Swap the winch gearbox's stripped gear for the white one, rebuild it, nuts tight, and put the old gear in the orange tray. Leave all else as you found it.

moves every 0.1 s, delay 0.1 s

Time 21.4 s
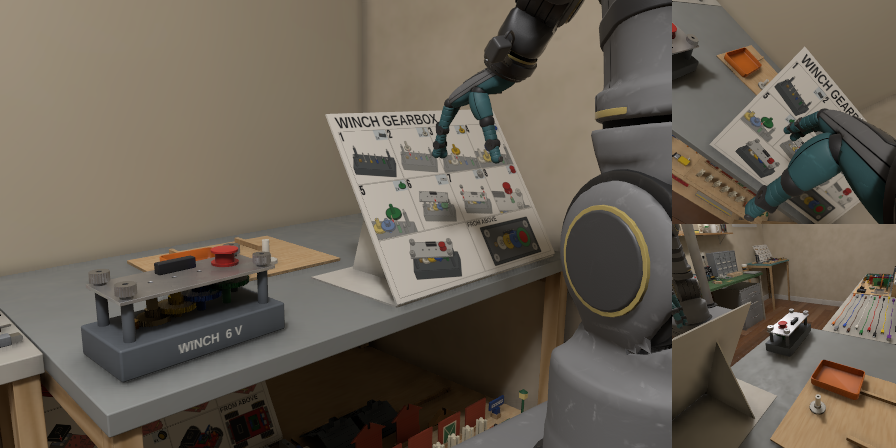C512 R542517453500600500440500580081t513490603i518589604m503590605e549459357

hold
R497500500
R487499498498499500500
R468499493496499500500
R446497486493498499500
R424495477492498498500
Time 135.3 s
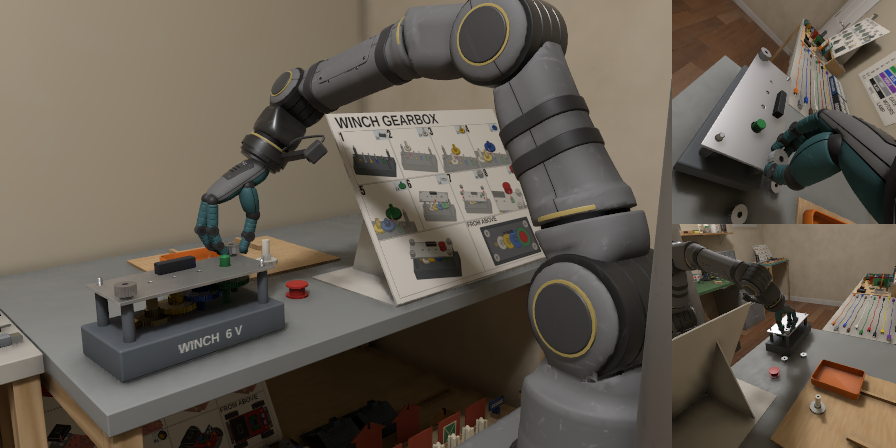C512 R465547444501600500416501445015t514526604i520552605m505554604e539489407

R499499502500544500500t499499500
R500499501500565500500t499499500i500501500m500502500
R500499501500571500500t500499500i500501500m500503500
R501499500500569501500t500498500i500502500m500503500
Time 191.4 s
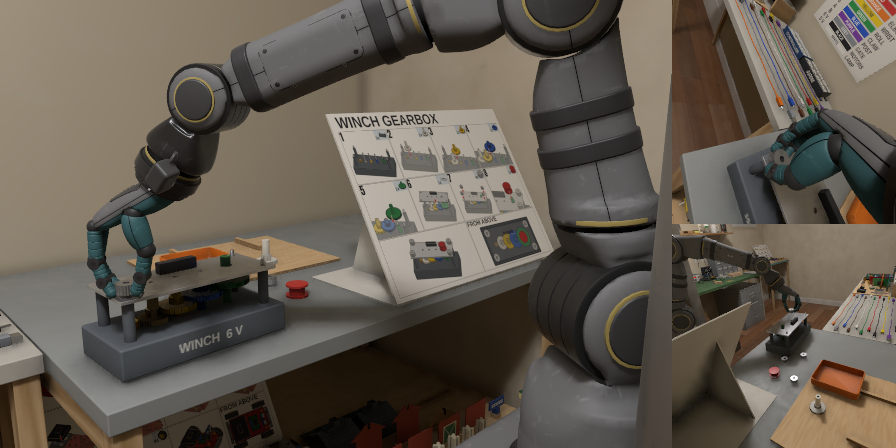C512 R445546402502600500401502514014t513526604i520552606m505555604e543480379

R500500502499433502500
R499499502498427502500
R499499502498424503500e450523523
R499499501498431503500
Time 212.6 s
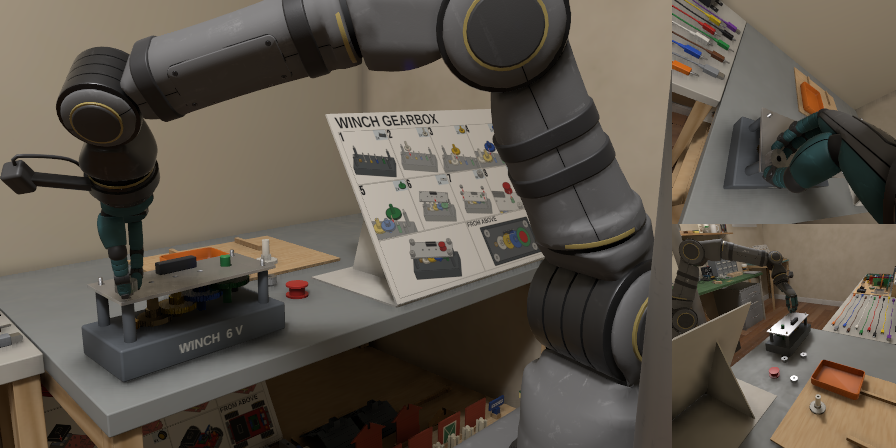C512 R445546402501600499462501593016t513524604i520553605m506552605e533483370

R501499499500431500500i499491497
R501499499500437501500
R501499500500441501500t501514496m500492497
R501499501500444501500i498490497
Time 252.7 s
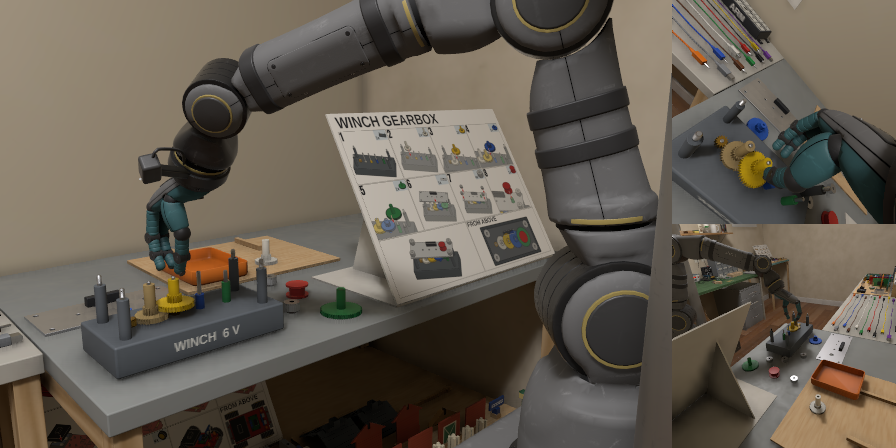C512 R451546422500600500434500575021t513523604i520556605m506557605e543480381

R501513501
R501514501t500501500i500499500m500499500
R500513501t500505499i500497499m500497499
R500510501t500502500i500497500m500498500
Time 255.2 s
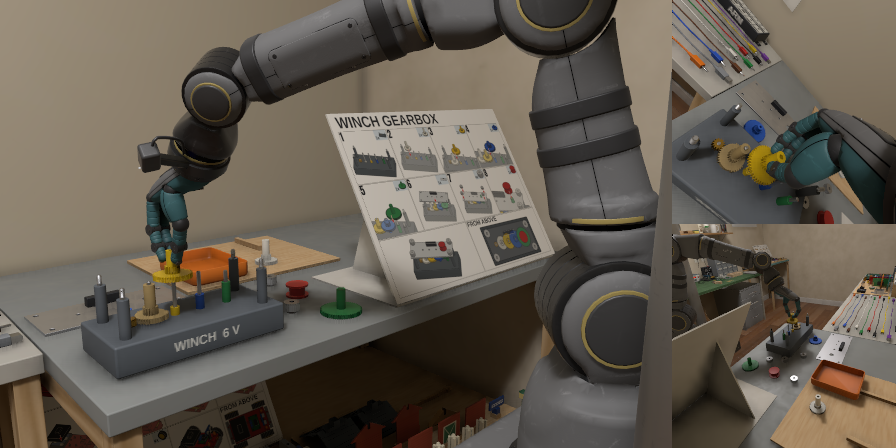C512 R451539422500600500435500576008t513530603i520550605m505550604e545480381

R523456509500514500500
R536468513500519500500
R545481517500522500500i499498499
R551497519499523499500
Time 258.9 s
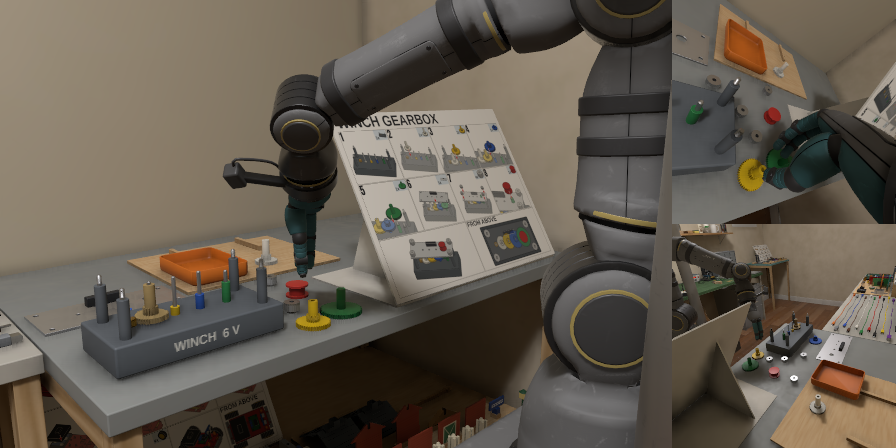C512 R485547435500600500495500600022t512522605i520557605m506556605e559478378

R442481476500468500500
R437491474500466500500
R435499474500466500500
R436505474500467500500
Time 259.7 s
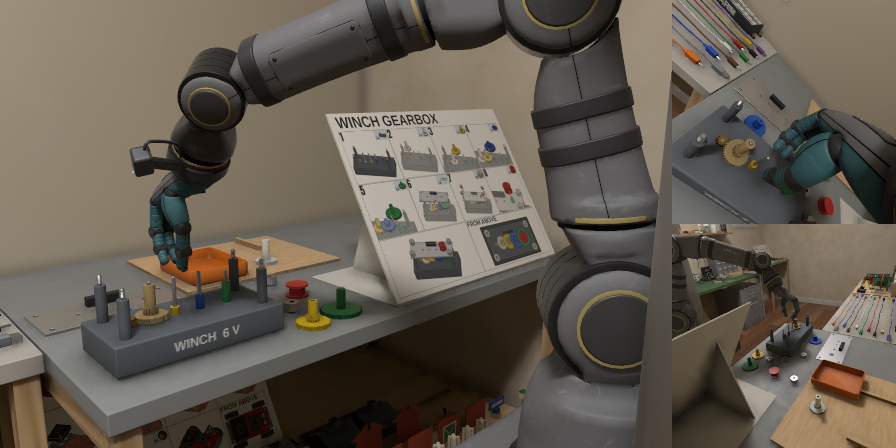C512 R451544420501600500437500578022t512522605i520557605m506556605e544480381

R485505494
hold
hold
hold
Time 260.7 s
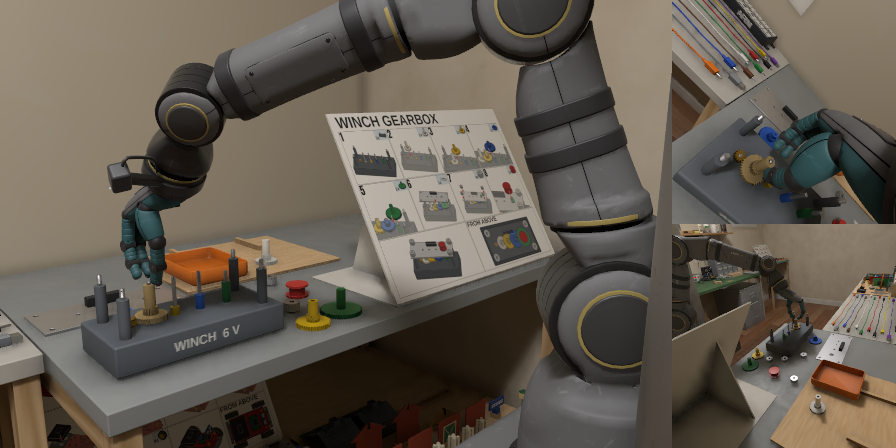C512 R445548418500600500433499575022t512522605i520557605m506556605e539481381

R500513501t500502500i500498500m500499500
R500509501t500506499i500497499m500498499
Rt500501500i500498500m500499500
hold
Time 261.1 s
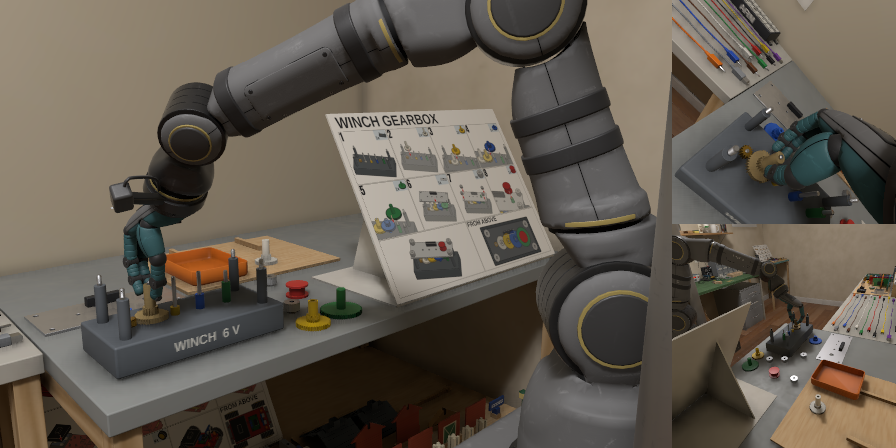C512 R445553418500600500433500575014t513527604i520554605m506554605e538482381

Rt500501500i500498500m500498500
Rt500505500i500494500m500495500
Rm500495500
Rt500502499i500499499m500500499
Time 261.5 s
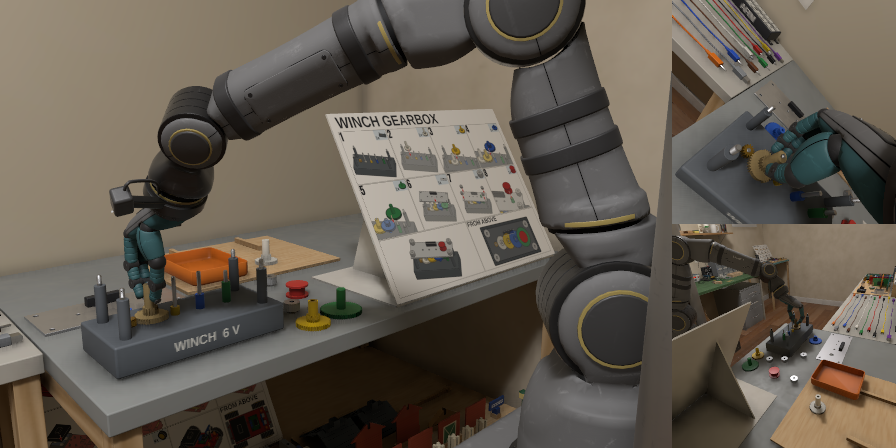C512 R445553418500600500433500575009t513528605i520550606m506550605e538482381

Rt501505498i500499499m500500499
Rt501506498
Rt501507498i500497499m500497499
hold
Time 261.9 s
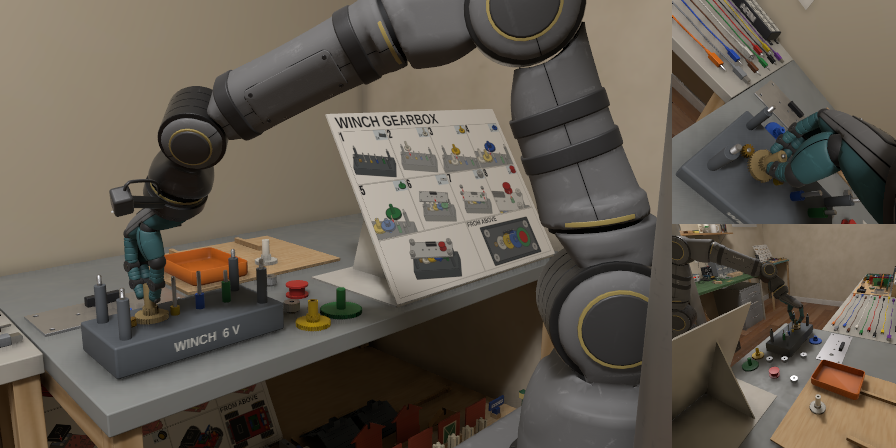C512 R446553417500600500433500575008t513529604i520550605m506550604e538482381

Rt501504499i499498499m500499500
hold
hold
R500494501
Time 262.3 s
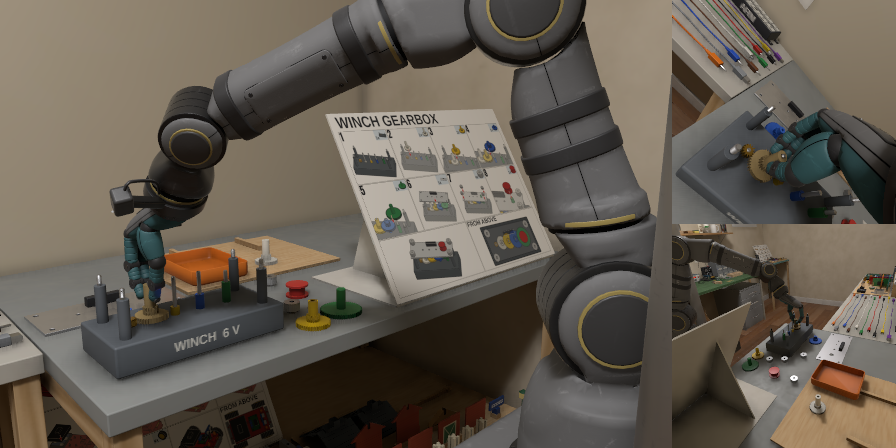C512 R446553418500600500433500575007t513529604i520550605m506549604e538482381

R500487501t500504499
R500476501
R501468501
R501465501
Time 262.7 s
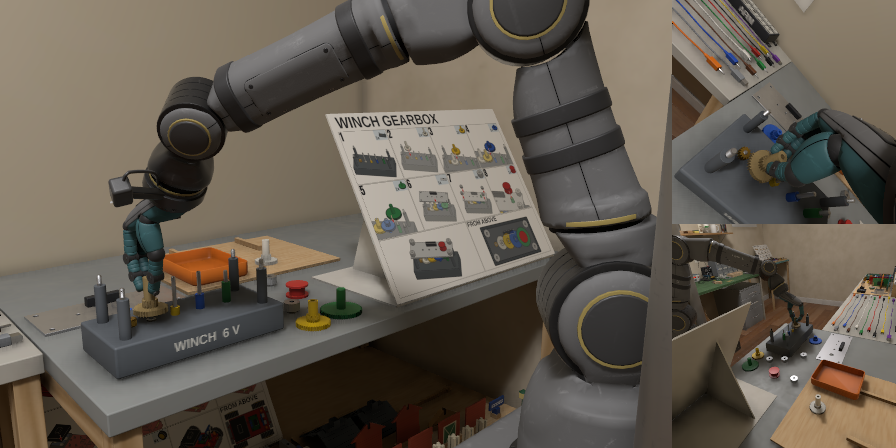C512 R445548418500600501433499575008t513529604i519550605m506549605e539481381

R501466503
R504475510
R507485520499499500500i500498500
R513496535499497500500
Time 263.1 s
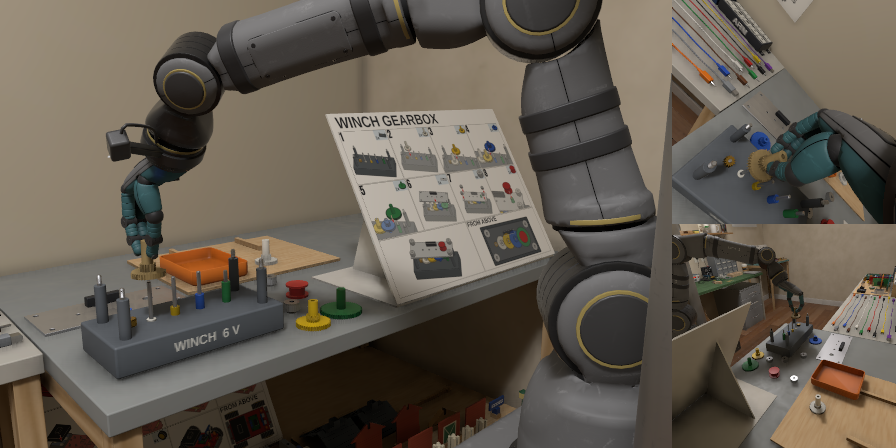C512 R446539419500600500433499575007t513529604i520550605m506549605e541481381

R517505548500494500500
R521512559500491500500i500497499m500498499
R523518564500489500500
R524522566500489500500
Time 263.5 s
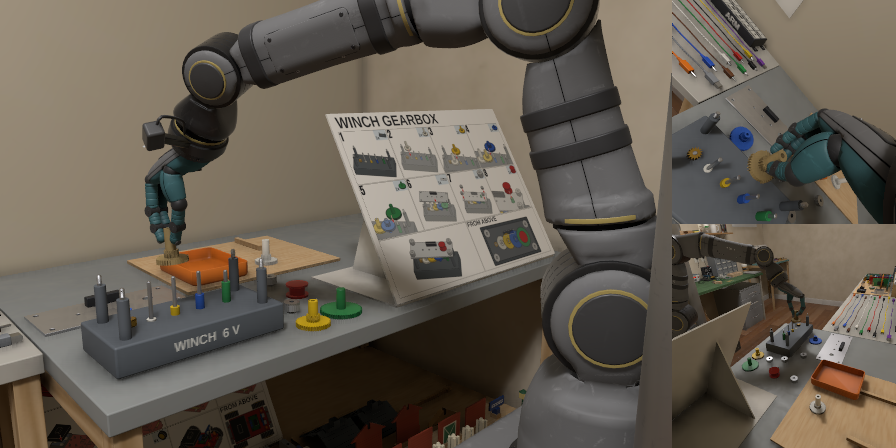C512 R451540434500600500428500570007t513530604i520550605m506549604e541481385

R524526566500489500500t501505498
R524529564501488500500t501506498i499497499m499498499e487509526
R523532562501488500500
R520535554501490501500
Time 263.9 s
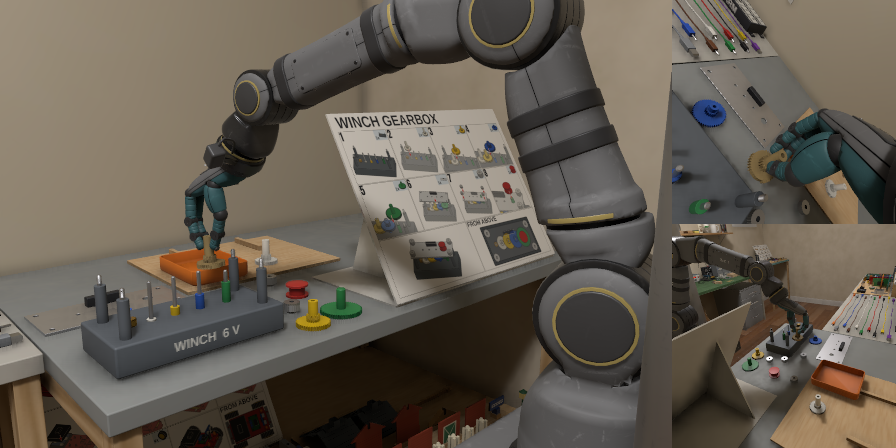C512 R458548454500600499420501560006t513530604i520550605m505549604e538483393

R517536545500493501500
R511533529500495501500
R507527516t500504499
R503517506t500501500i500499500m500499500
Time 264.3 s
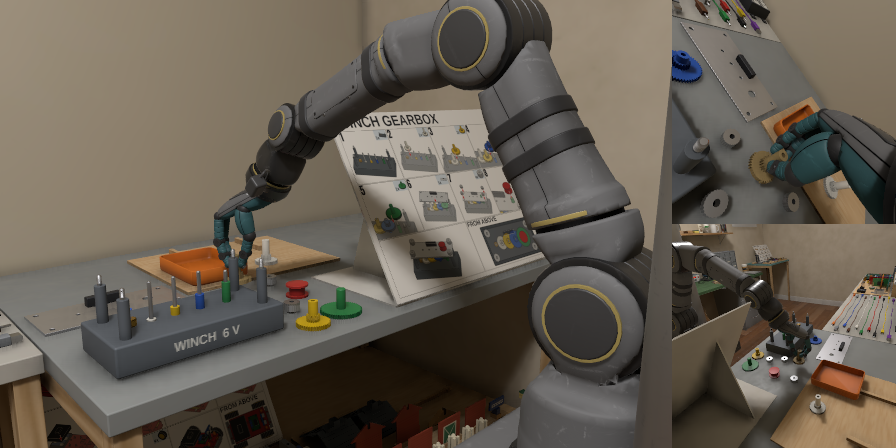C512 R463560468500600499415500553006t513531604i520549605m505548604e535487401

Rt500499500i500501500m500501500
Rt500499500i500502500m500502500
Rt500498500i500502500m500503500
R500500500t500498500i500503500m500503500
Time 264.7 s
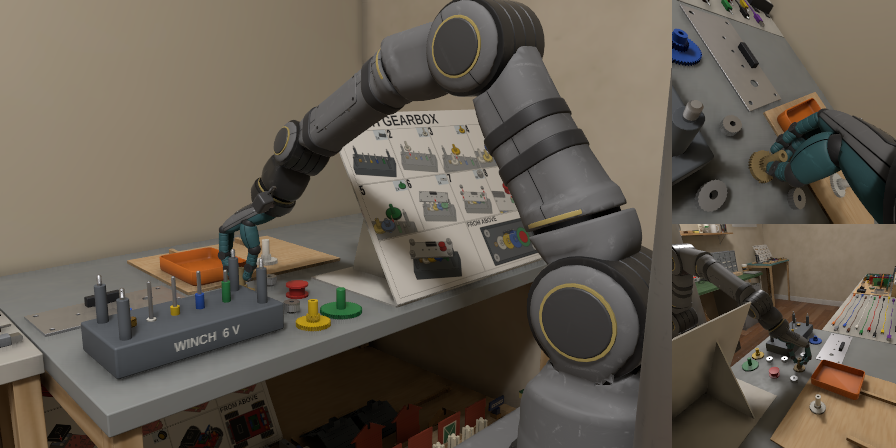C512 R463563469500600500415500553009t513529604i520551605m505550604e535488402

Rt500495500i500505500m500504500
Rt500495500m500504501
Rm500504501
Rt500497500
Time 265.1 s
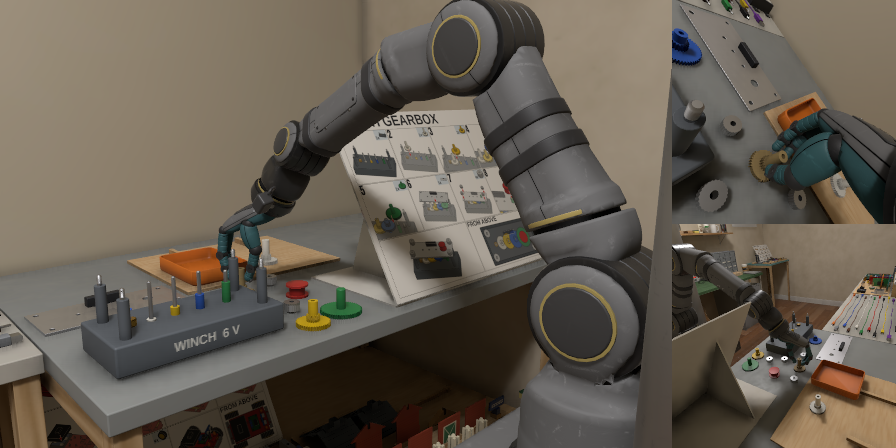C512 R463563468500600500415500553018t513524604i520556605m505554605e535488402

hold
hold
R500494501
R500487501500501500500
R501475504500506500500
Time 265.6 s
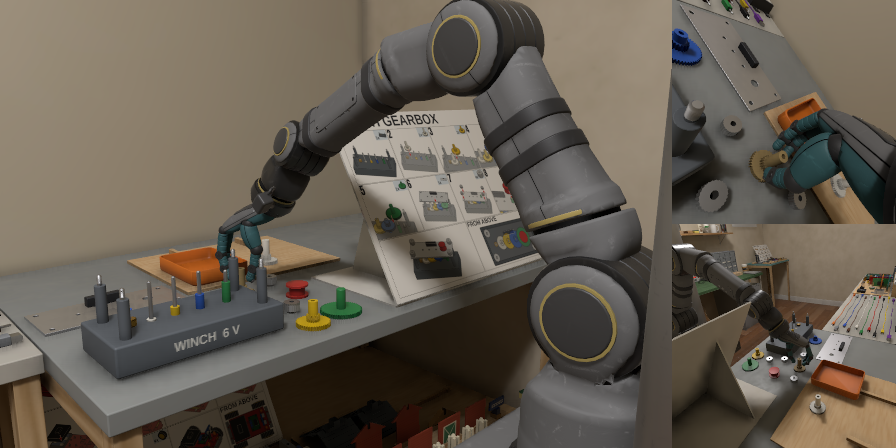C512 R463563468500600500415500553021t513522604i520556605m505556605e535488402

R501465508500512500500
R503461519500520500500
R504464531500527499500
R506476546500534499500
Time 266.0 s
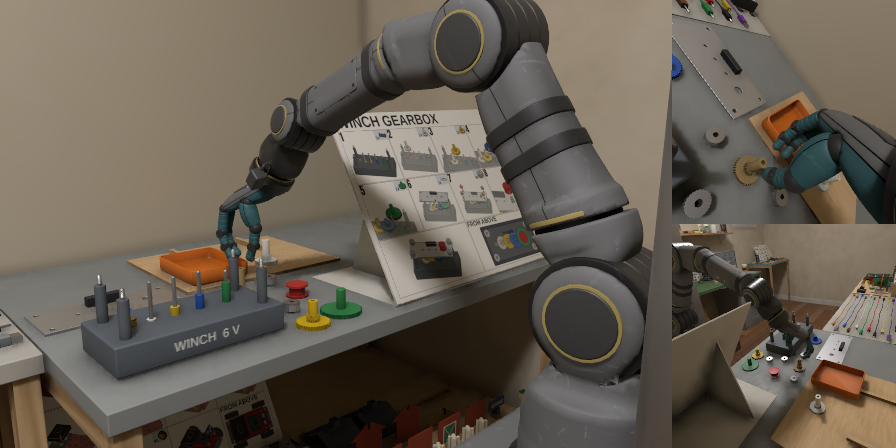C512 R463552472500600500423500564022t513522604i520556605m505556605e534487399

R507489558501540500500
R508502565501543500500
R508512567501544500500
R508518562501539500500
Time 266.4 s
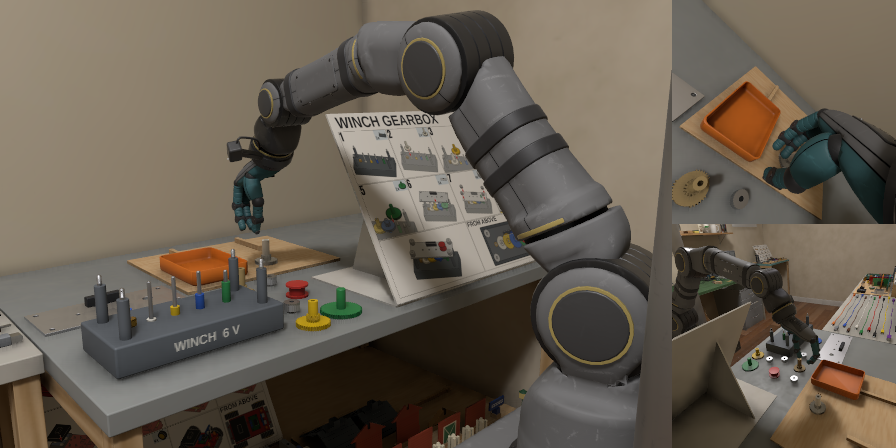C512 R465548490500600499457501590022t513522604i520556605m505556605e523496405

R507521554501532500500
R505518540501521500500
R504514527501512500500
R502508515
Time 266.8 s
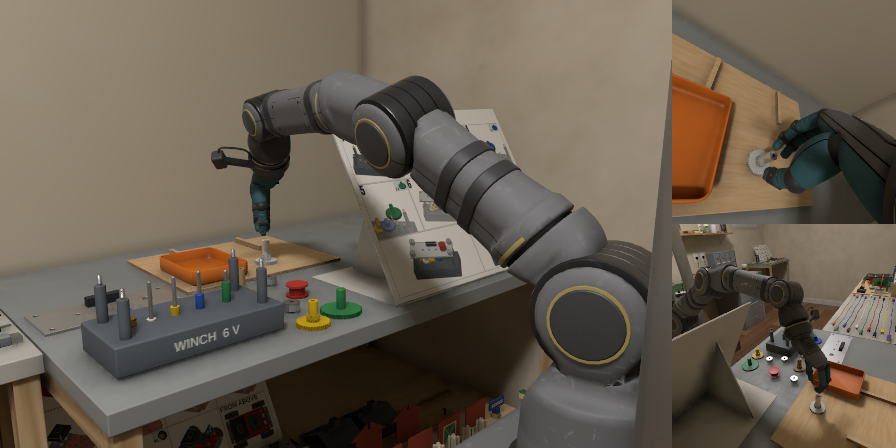C512 R467554506500600499489501599022t513522604i520556605m505556605e516511416

hold
hold
hold
hold
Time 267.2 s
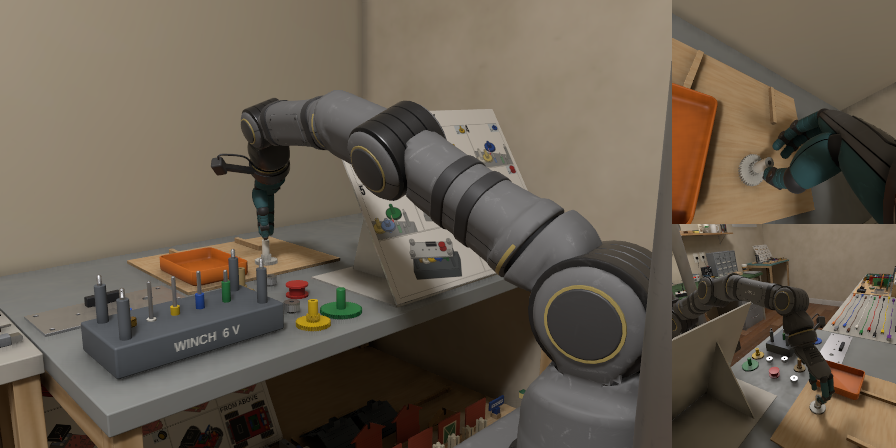C512 R467556509500600500492500600022t513522604i520556605m505556605e516513418

R501504500
R501508500
R501513500
R500515500t500502500i500497500m501497500
R500515500i500499500m500499500
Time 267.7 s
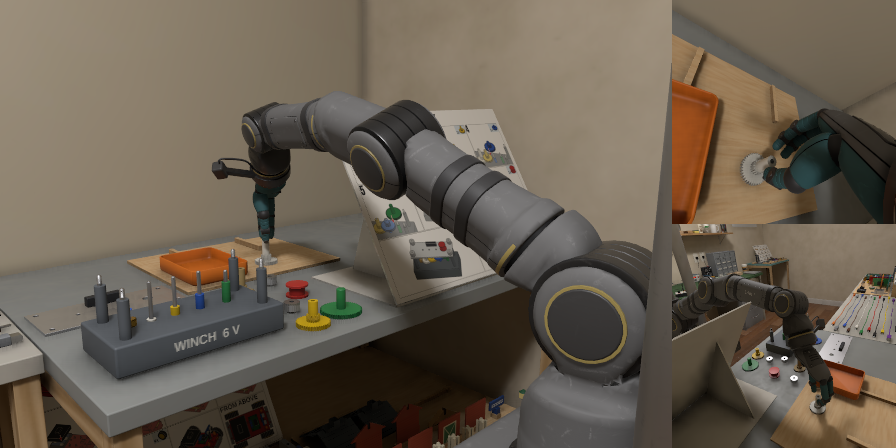C512 R468558509500600500492500600022t513522604i520556605m505556605e516513417

R500513500t500506499i500497499m500497499
Rt500503500i500498500m500498500
R500504500t500502500m500498500
Rt500499501
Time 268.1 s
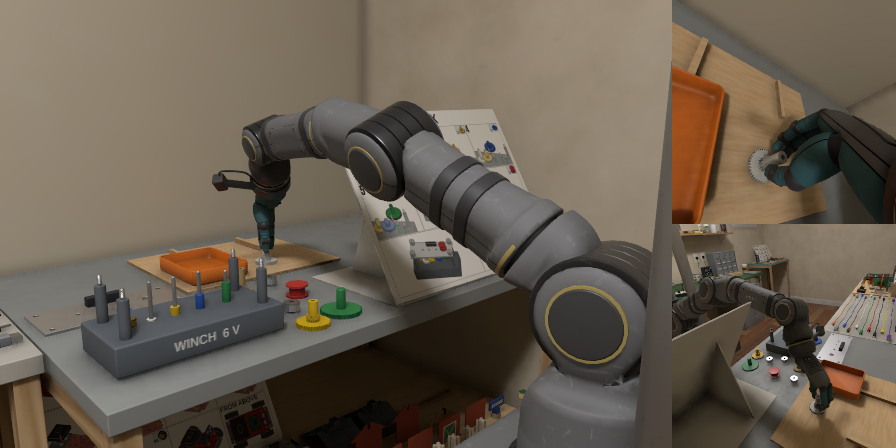C512 R467562509500600500492500600015t513526604i520553605m505553605e515513417

Rt500501500
Rt500505499i499497499m500497499
Rt500504500i500495500m500496500
Rm500496500
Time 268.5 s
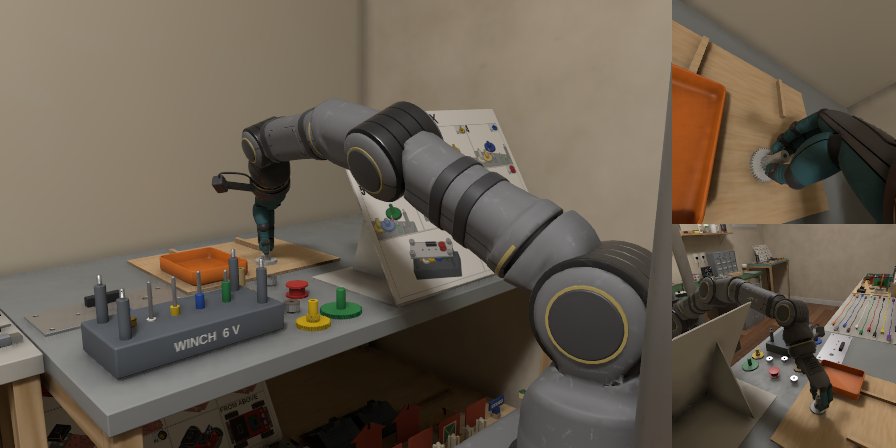C512 R467562509500600500492500600010t513528604i520551605m505551605e515513417

Rt500502501m500497501
Rt500502499i500500499m500500499
R501500500t501506498i499499499m500499499
hold
Rt501506498i499496499m500497499
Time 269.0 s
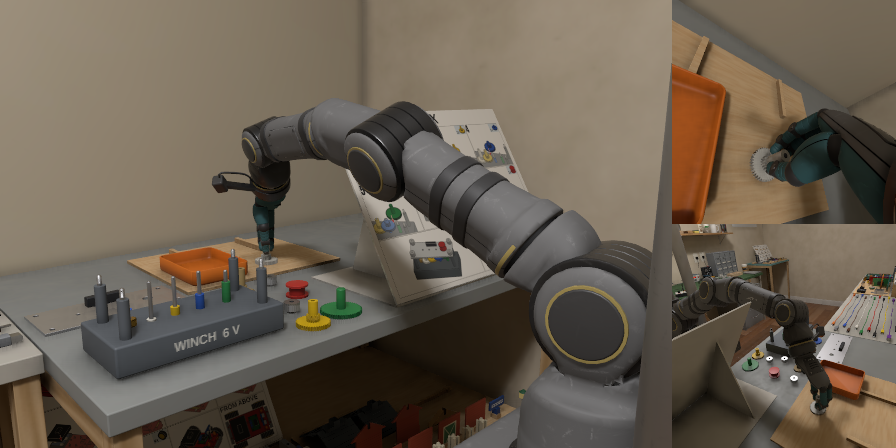C512 R467562509500600500492500600007t513530604i520550605m505549605e515513417

Rt500505499
hold
hold
hold
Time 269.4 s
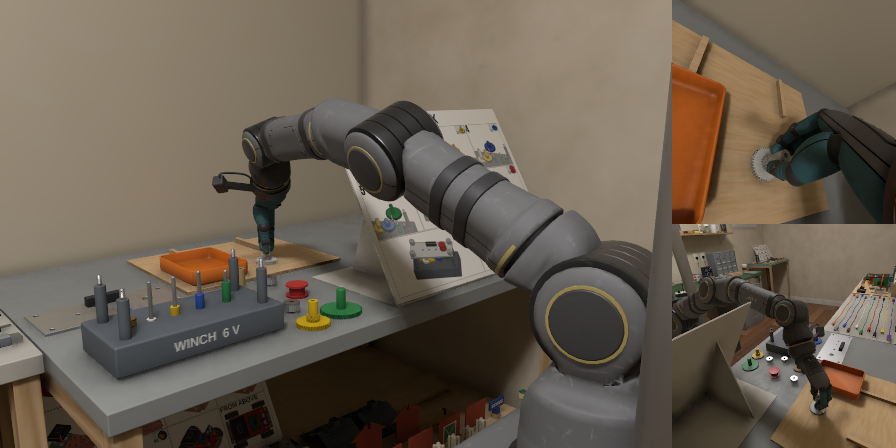C512 R467562508500600500492500600006t513530604i520549605m505549605e515513417

R500495499
R499489496
R497480487500499500500
R494474476500497500500
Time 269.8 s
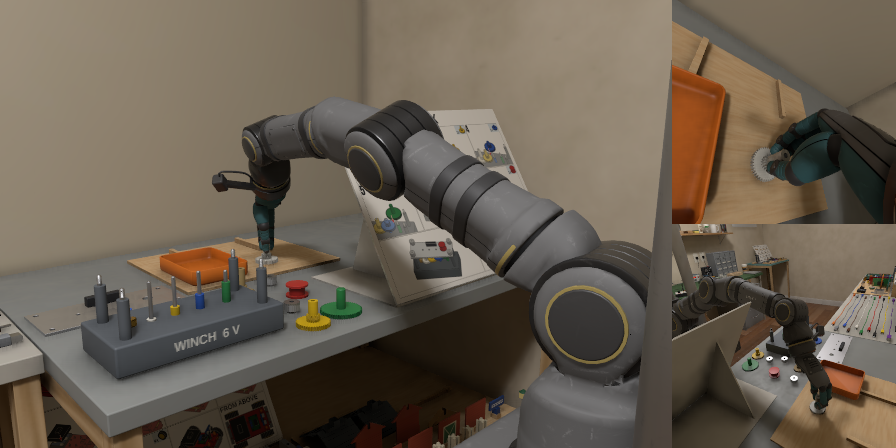C512 R467561508500600500492500600006t513530604i520549605m505549605e515512416

R490471461500493500500
R487472449500489500500
R485475440500486500500
R485478436499485500500
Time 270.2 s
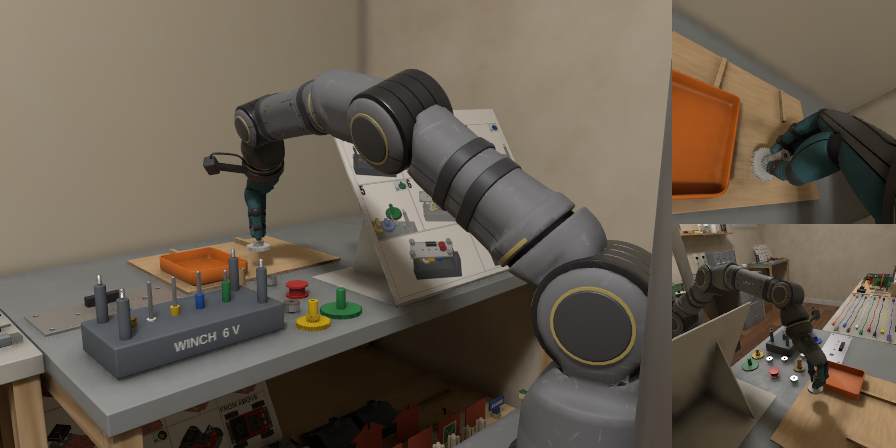C512 R465553498500600500486500599006t513530604i520549605m505549605e516503408

R484481434499485500500
R484484434499485500500
R483486434499485499500
R483488433499484499500
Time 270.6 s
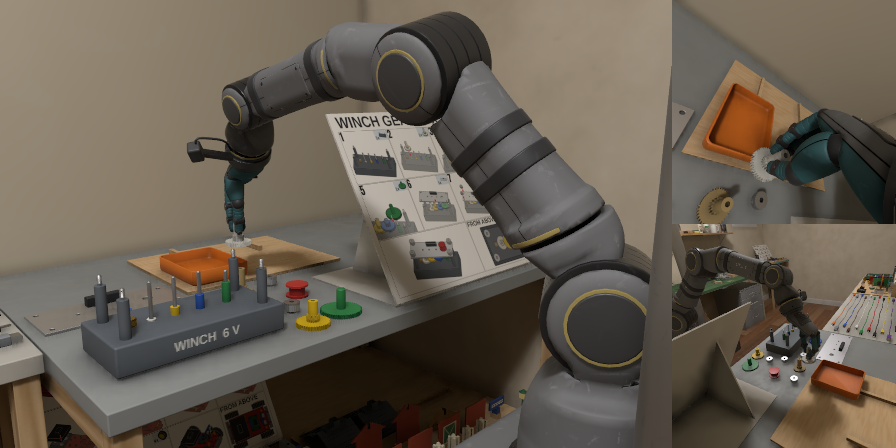C512 R459546475499600500468499595006t513530604i520549605m505549605e524489392

R483489433499484499500
R483490433500484500500
R484491433500485500500
R483492433499485500500
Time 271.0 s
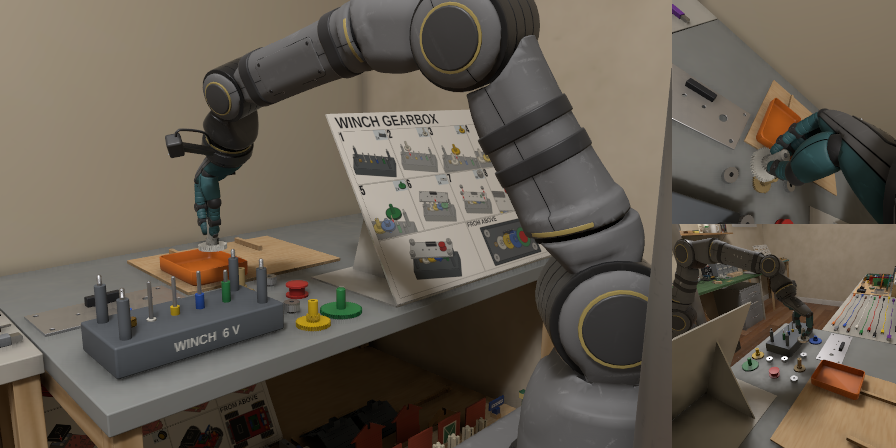C512 R454543453500600501452499588006t513530604i520549605m505549605e532484384

R483493433499485500500
R483495434499485500500
R485496439500488500500
R487498447500492500500
